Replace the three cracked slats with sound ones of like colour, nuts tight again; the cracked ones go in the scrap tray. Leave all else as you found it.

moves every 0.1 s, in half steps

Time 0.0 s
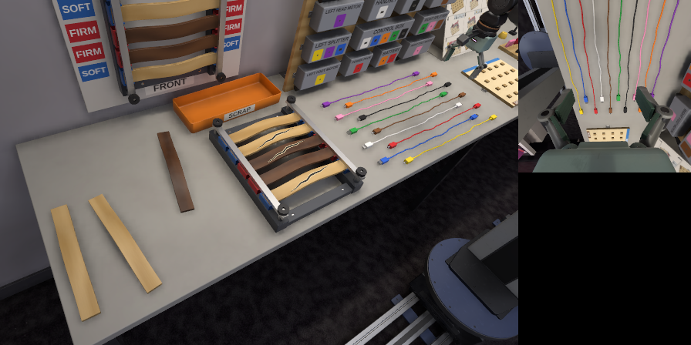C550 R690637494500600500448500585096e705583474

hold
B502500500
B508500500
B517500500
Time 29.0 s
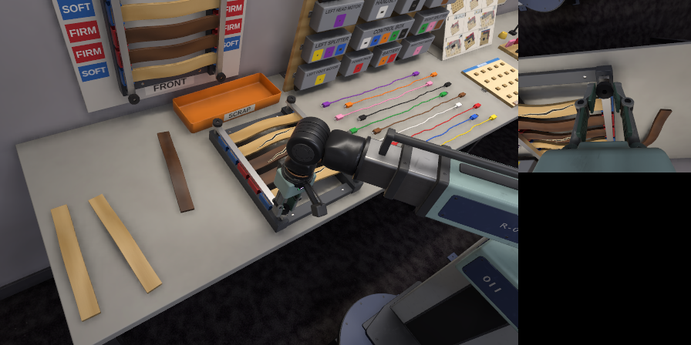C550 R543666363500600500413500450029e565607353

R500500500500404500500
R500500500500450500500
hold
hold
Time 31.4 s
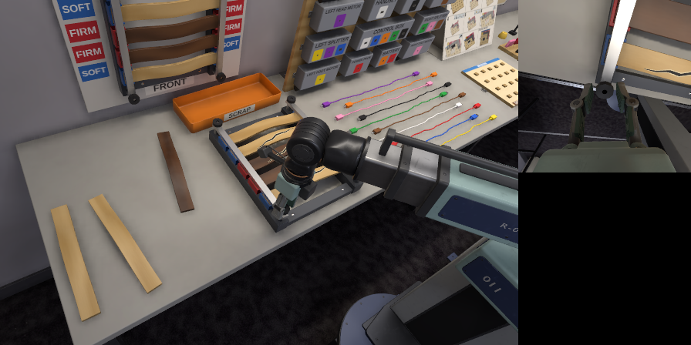C550 R543666363500600500567500574039e565607353

R500500500500638500500
R500500500500638500500
R500500500500638500500
R500500500500638500500
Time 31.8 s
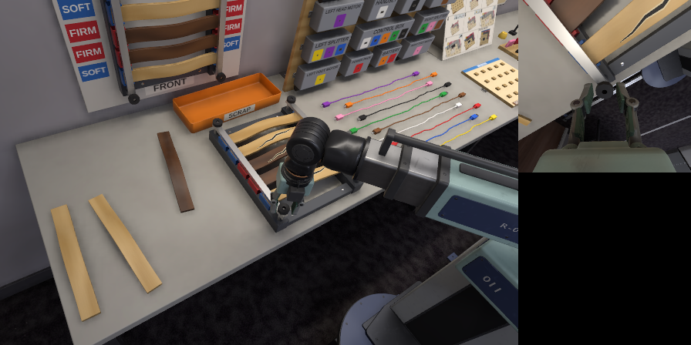C550 R543666363500600500600500499039e565607353

R500500500500630500500
R500500500500590500500
R500500500500546500500
hold
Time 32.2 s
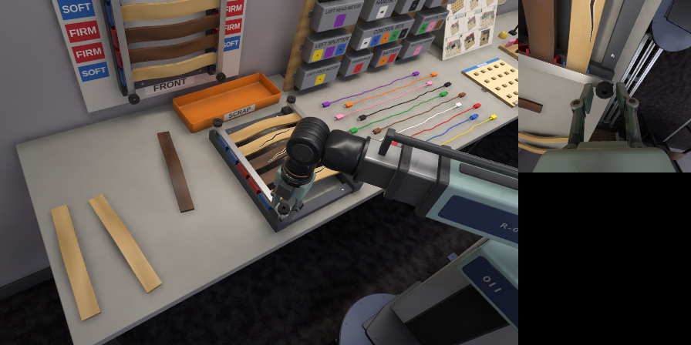C550 R543666363500600500581500442039e565607353

hold
hold
R500500500500488500461
R500500500500470500500
R500500500500430500500
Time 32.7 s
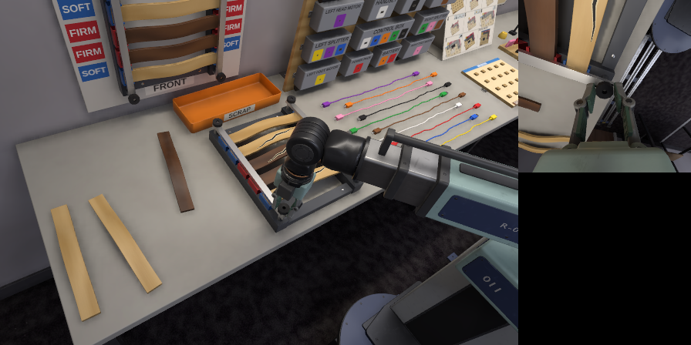C550 R543666363500600500585500447029e565607353

R500500500500390500500
R500500500500364500500
R500500500500356500500
R500500500500354500500
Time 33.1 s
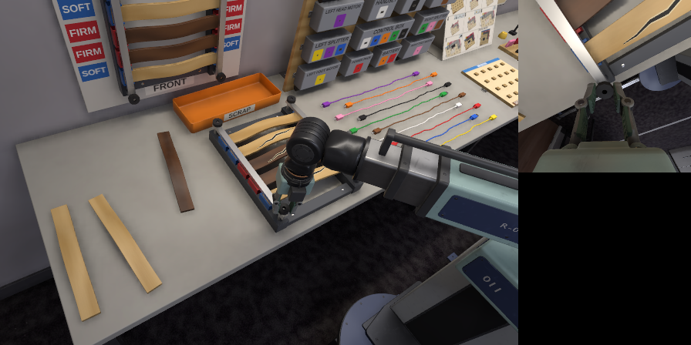C550 R543666363500600500598500518029e565606353

R500500500500354500500
R500500500500352500500
R500500500500352500500
R500500500500354500500
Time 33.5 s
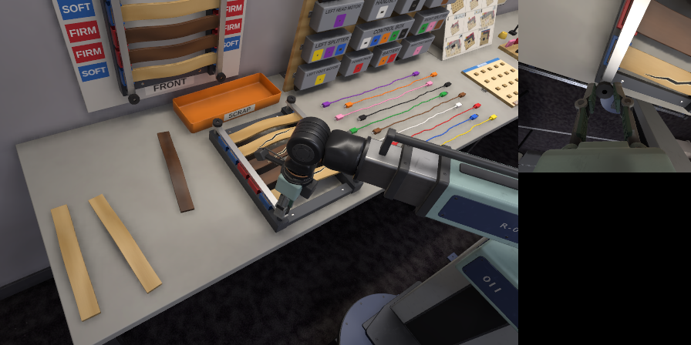C550 R542666363500600500547500588029e565606353

R500500500500354500500
R500500500500354500500
R500500500500352500500
R500500500500352500500
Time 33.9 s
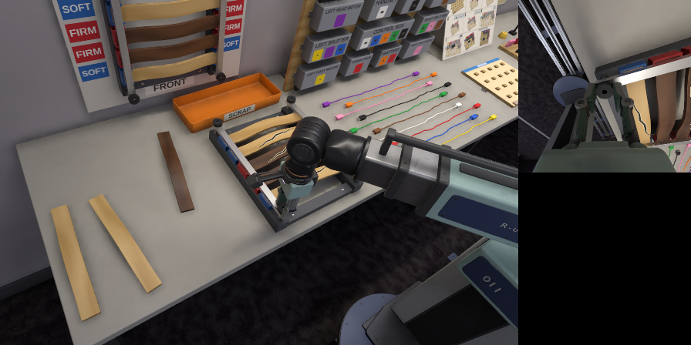C550 R542666363500600500461500592029e565606353

R500500500500354500500
R500500500500354500500
R500500500500354500500
R500500500500352500500
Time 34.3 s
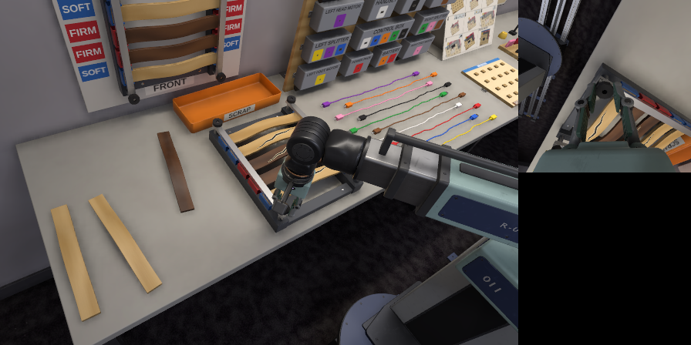C550 R543666363500600500404500527029e565606353

R500500500500360500500
R500496500500402500500
R500494500
R500494500
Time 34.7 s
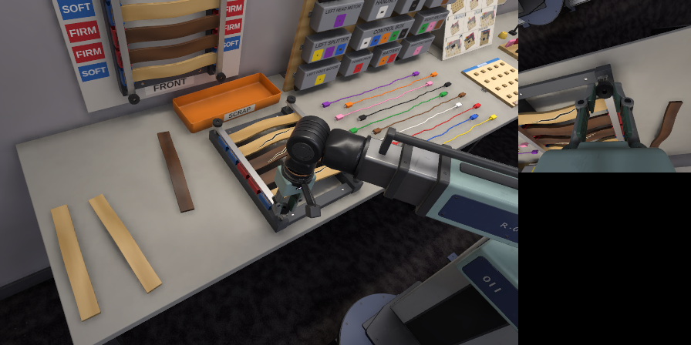C550 R542665363500600500407500463029e565606353

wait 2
R500500500500500500500
hold
R500498500
R500486500
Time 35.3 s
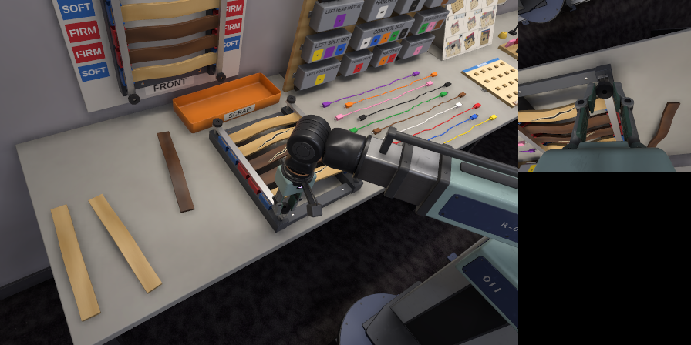C550 R543665363500600500407500462029e565606353

R502476502
R515472510
R532478521
R556488536
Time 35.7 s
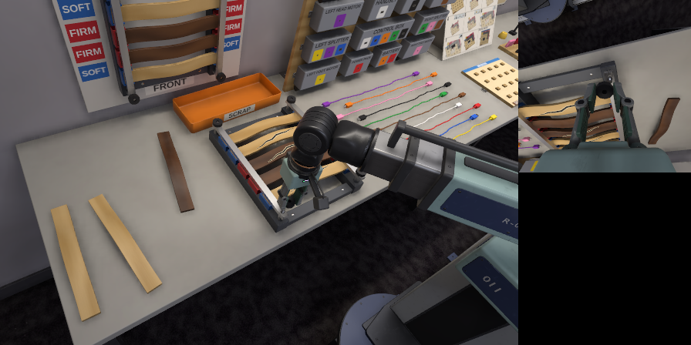C550 R545661365500600500407500462029e567602355

R574498546
R578510550
R571526544
R550550531
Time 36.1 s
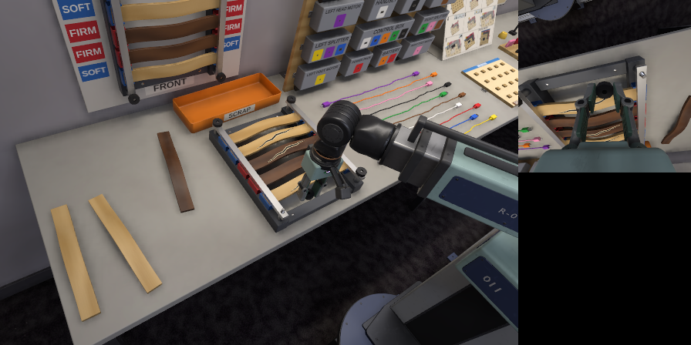C550 R559663374500600499407500462029e579603361

R530572519
R511574509
R504566504
R500548500
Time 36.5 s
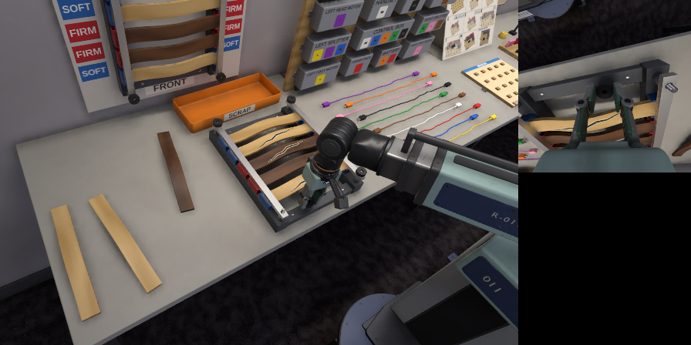C550 R562675375500600500407500462029e582613362

R500534500
R500518500
hold
hold
R500502500500500500515
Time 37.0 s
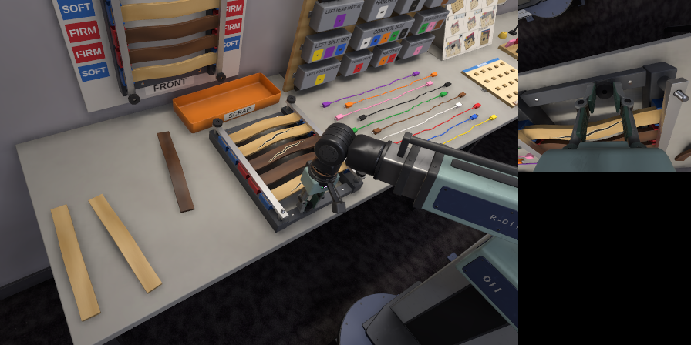C550 R561678375500600500407500462029e582616362

hold
hold
hold
R500498500
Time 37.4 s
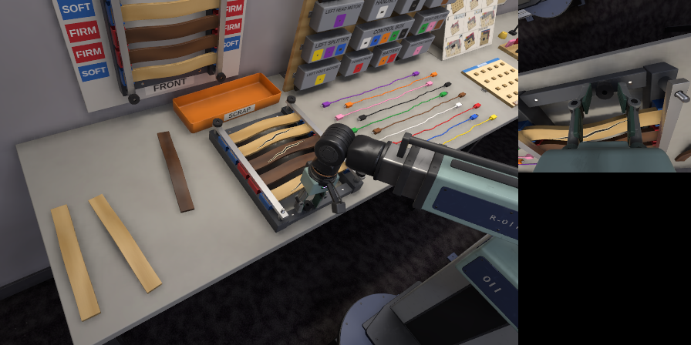C550 R561679375500600500407500462044e582617362

R500486500
R500468500
R500442500
R500424500500502500500
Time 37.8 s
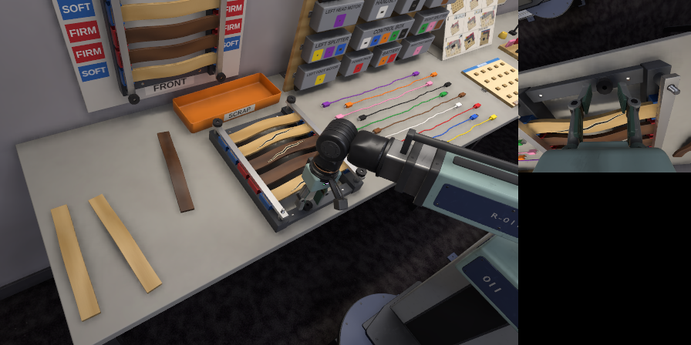C550 R561675375500600500407500462044e582613362

R496418504500510500500
R489424509500522500500
R478448519500546500500
R469470528500568500500
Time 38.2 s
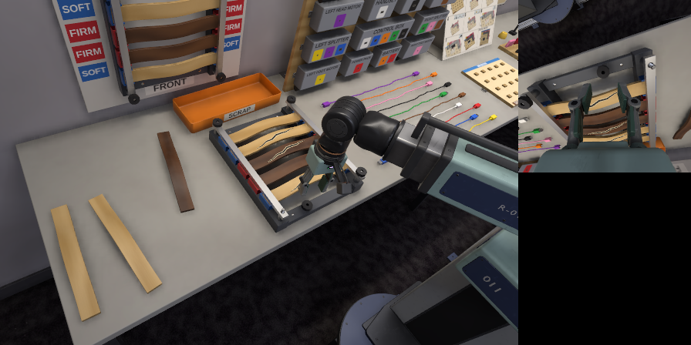C550 R560660377500600500403500474044e581602363

R458490539500592500500
R451496546500608500500
R445500550500620500500
R443500553500626500500
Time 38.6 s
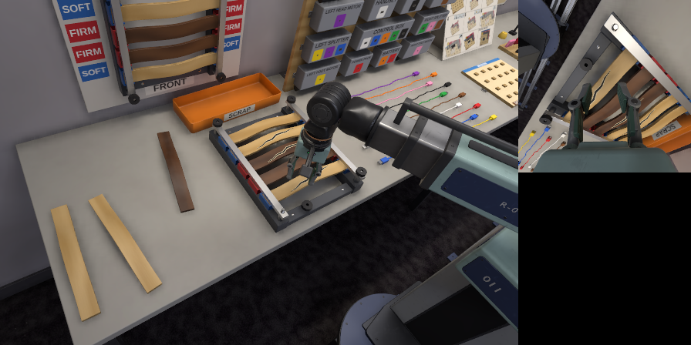C550 R553659383500600500404500526044e573601370

R441500553500628500500
R441500553500628500500
R443500553500628500500
R443500553500628500500
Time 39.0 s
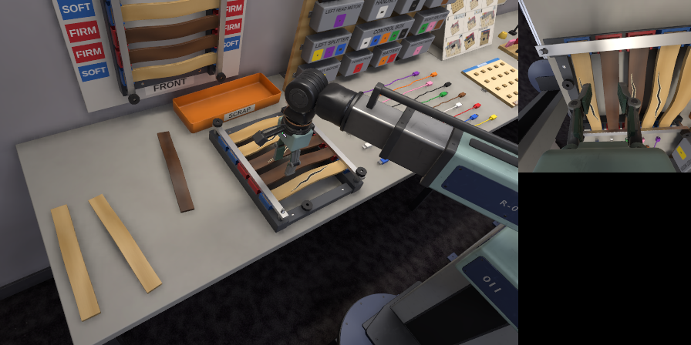C550 R541659394500600500459500591044e562601380

R443500553500628500500
R441502553500628500500
R443502553500628500500
R443500553500628500500
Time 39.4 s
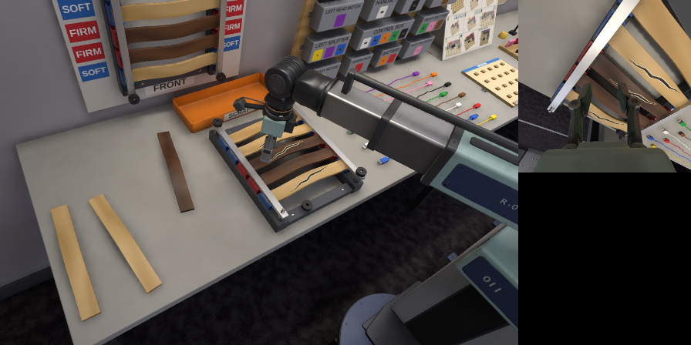C550 R532659402500600500526500597044e551601389

R443500553500628500500
R441500553500628500500
R441500553500628500500
R443500553502628500500
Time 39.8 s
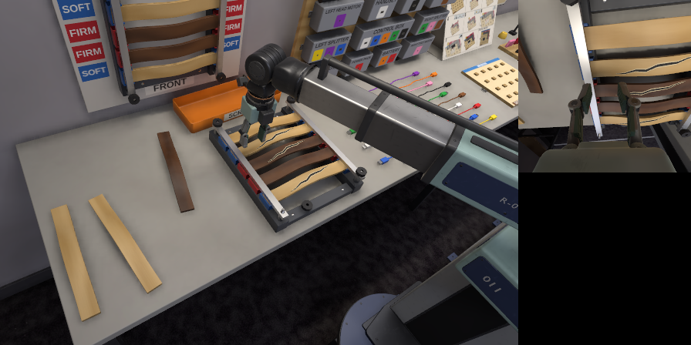C550 R521659413500600499591500541044e541601398

R443500553502628500500
R443500553502628500500
R443500553500628502500
R443500553500628502500
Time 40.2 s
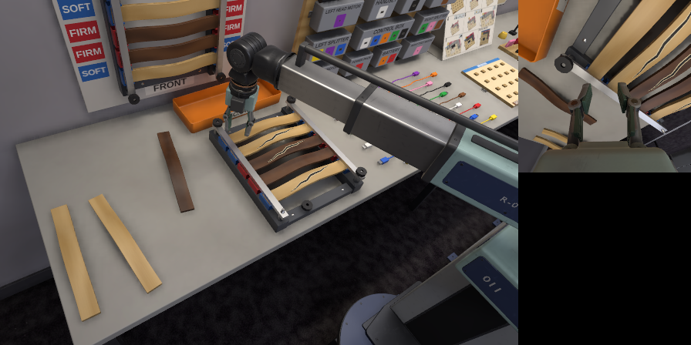C550 R511659422501600500593500464044e531601407

R445500550500626502500
R447500548500620500500
R454502541500604500500
R462506534500586500500
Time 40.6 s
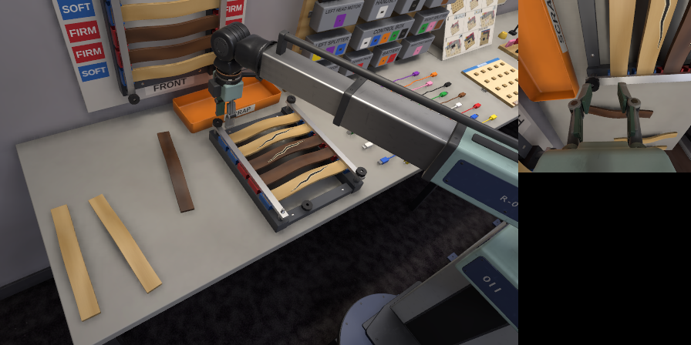C550 R502659430500600500552500415044e521601416

R473520525500560500500
R482536516500538500500
R493542507500520500500
R498538502
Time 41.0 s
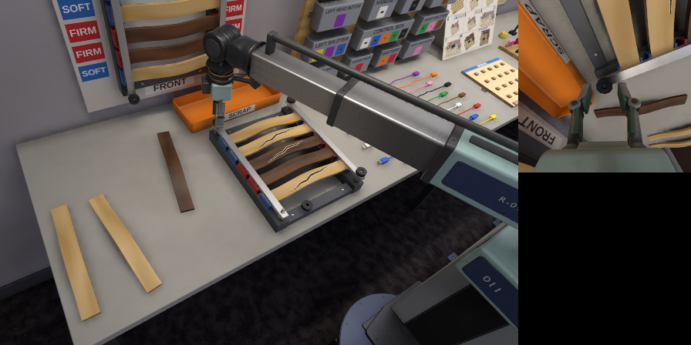C550 R498664434500600500518499402044e517606419

R500524500
hold
hold
hold
hold
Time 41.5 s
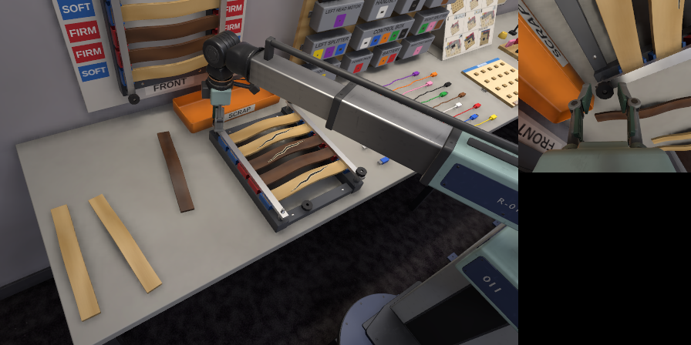C550 R497667434500600500517500401044e517609419

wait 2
R500500500500492500460
R500500498500480500460
R500500498500440500460
R500500500500400500500
